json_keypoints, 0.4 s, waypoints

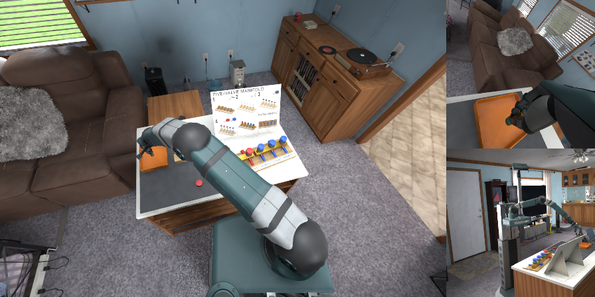R 522 558 955, -1 -1 -100, 65 76 -1, 3, tips 15 38 124, 23 53 125, 6 58 125. Base. Head 0 56. Camera 11 173 1744, 56 0 -83, 0 -100 0
{"arm": {"points": [522.4, 558.7, 1075.5, 514.3, 549.0, 955.6, 529.2, 566.2, 955.4], "thumb": [15.4, 37.8, 123.6], "index": [23.4, 52.6, 125.3], "middle": [5.8, 58.4, 125.2]}, "base": [0.0, 0.0, 0.000], "head": [-0.001, 0.980]}

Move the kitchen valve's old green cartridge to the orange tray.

{"arm": {"points": [521.0, 590.9, 1035.8, 515.0, 583.0, 915.8, 527.7, 598.5, 915.8], "thumb": [16.5, 48.4, 120.4], "index": [22.2, 48.1, 123.6], "middle": [6.3, 52.3, 122.7]}, "head": [-0.004, 0.980]}
